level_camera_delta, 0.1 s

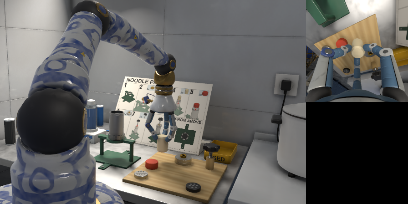R 44 315 991, 1 100 -1, 98 0 20, 34, tips 0 -23 146, 22 13 146, -22 13 146. Base. Camera 1202, 1 19 98, 100 -4 0

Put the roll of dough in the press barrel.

R490445502500470500485t500505498i493496497m506496497 B500500500
